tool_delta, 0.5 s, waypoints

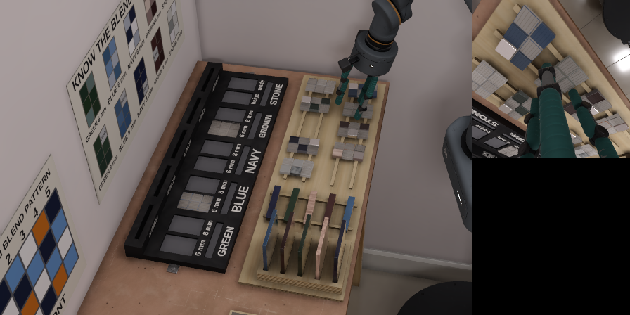R 216 1270 1474, -24 97 6, 94 25 -23, 57. Base. Camera 1309, -4 70 71, 100 6 0

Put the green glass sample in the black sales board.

R473474472500500500497 B500500500
